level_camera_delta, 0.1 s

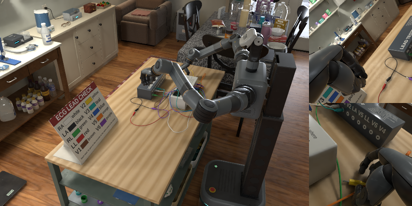R 229 1119 1951, 12 95 -29, -99 10 -7, 12, tips 18 26 108, 26 66 109, 6 43 75, -13 40 66. L -38 835 1414, -13 98 15, 65 20 -73, 0, tips 15 -41 122, 24 -51 125, 6 -51 125, -13 -51 121. Base. Camera 1129, 0 57 82, 100 0 0

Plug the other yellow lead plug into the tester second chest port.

R497503499500500500499t500500500i501500500m500500500r500500500 Lt500500501i500502499m500501499r500500500 B500500500
